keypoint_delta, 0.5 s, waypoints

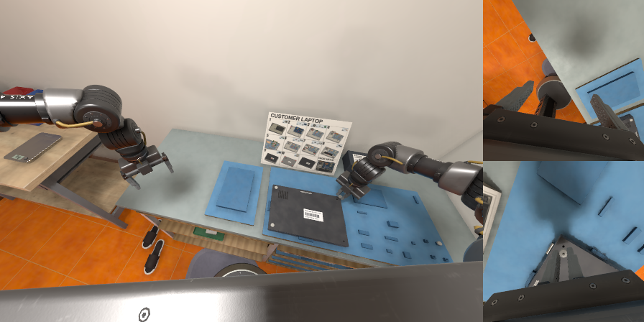R 467 686 350, 0 100 0, 54 0 -84, 15. L -317 493 323, 0 100 0, 82 0 58, 110. Base. Camera 1592, 0 78 63, 100 0 0

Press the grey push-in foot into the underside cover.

R500507500502500496498500503 L500500500 B500500500
